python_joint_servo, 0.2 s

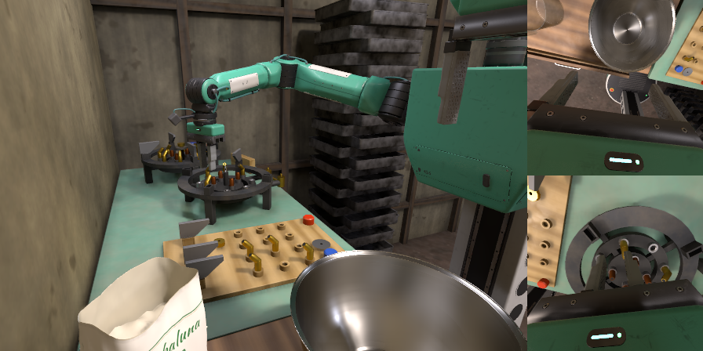R joints 114 53 -119 87 -75 82 1, 640 -402 166, 0 0 -100, 47 -88 0, 28. L joints 137 51 -112 105 122 -98 50, 506 277 378, 0 0 -100, 0 -100 0, 110. Torso joints 571. Base. Camera 828 445 420, -38 -87 -32, -92 40 0
right.servo_j([1.987, 0.932, -2.074, 1.512, -1.317, 1.424, 0.010])
right.gripper.move(0.028)
left.servo_j([2.399, 0.884, -1.958, 1.825, 2.124, -1.716, 0.880])
left.gripper.move(0.110)
torso.move(0.571)
base.move(0.000, 0.000, 0.000)

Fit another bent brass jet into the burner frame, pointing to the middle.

right.servo_j([2.014, 0.865, -2.088, 1.568, -1.285, 1.405, 0.221])
right.gripper.move(0.034)
left.servo_j([2.398, 0.884, -1.959, 1.824, 2.124, -1.715, 0.880])
